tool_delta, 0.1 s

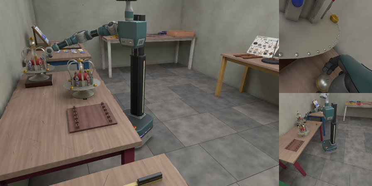R -896 548 1649, -1 100 1, -79 0 -61, 49, tips 15 15 124, 23 79 125, 6 79 125, -10 40 66, -22 39 60. Base. Camera 1308, 1 40 92, 100 -3 0

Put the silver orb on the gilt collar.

R500500500500500500491t500505500i500495500m500495500r500499500l500500500 B500500500
